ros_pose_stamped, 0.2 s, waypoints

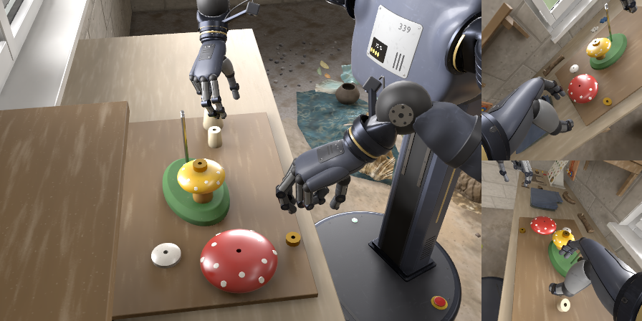R 427 -155 182, -20 28 -94, 82 57 0, 66, tips 15 6 124, 24 87 125, 6 87 125, -10 41 66, -21 39 60. L 471 220 215, 0 0 -100, -86 50 0, 54, tips 15 -12 124, 23 -81 125, 6 -81 126, -10 -40 66, -21 -39 59. Base. Camera 859 674 793, -38 -67 -64, -87 50 -1
right_pose: {position: {x: 0.4267, y: -0.1546, z: 0.1816}, orientation: {x: -0.458, y: -0.871, z: -0.080, w: 0.156}}
right_gripper: {position: 0.0662}
right_thumb: {thumb_x: 0.0145, thumb_y: 0.0058, thumb_z: 0.1241}
right_index: {index_x: 0.0238, index_y: 0.0871, index_z: 0.1252}
right_middle: {middle_x: 0.0062, middle_y: 0.0869, middle_z: 0.1253}
right_ring: {ring_x: -0.0100, ring_y: 0.0407, ring_z: 0.0658}
right_little: {little_x: -0.0214, little_y: 0.0388, little_z: 0.0596}
left_pose: {position: {x: 0.4706, y: 0.2198, z: 0.2151}, orientation: {x: 0.498, y: -0.867, z: 0.001, w: 0.002}}
left_gripper: {position: 0.0542}
left_thumb: {thumb_x: 0.0151, thumb_y: -0.0122, thumb_z: 0.1240}
left_index: {index_x: 0.0234, index_y: -0.0812, index_z: 0.1253}
left_middle: {middle_x: 0.0062, middle_y: -0.0814, middle_z: 0.1255}
left_ring: {ring_x: -0.0098, ring_y: -0.0403, ring_z: 0.0659}
left_little: {little_x: -0.0211, little_y: -0.0394, little_z: 0.0592}
base: {forward: 0.0000, left: 0.0000, turn_left: 0.000}

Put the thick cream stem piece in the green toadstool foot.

right_pose: {position: {x: 0.4124, y: -0.1800, z: 0.1714}, orientation: {x: -0.387, y: -0.901, z: -0.075, w: 0.178}}
right_thumb: {thumb_x: 0.0146, thumb_y: 0.0059, thumb_z: 0.1241}
right_index: {index_x: 0.0237, index_y: 0.0873, index_z: 0.1250}
right_middle: {middle_x: 0.0062, middle_y: 0.0874, middle_z: 0.1250}
right_ring: {ring_x: -0.0100, ring_y: 0.0406, ring_z: 0.0656}
right_little: {little_x: -0.0212, little_y: 0.0388, little_z: 0.0597}
left_pose: {position: {x: 0.4704, y: 0.2199, z: 0.2146}, orientation: {x: 0.498, y: -0.867, z: 0.001, w: 0.002}}
left_gripper: {position: 0.0547}
left_thumb: {thumb_x: 0.0148, thumb_y: -0.0119, thumb_z: 0.1240}
left_index: {index_x: 0.0234, index_y: -0.0817, index_z: 0.1253}
left_middle: {middle_x: 0.0056, middle_y: -0.0821, middle_z: 0.1255}
left_ring: {ring_x: -0.0099, ring_y: -0.0405, ring_z: 0.0652}
left_little: {little_x: -0.0215, little_y: -0.0394, little_z: 0.0586}
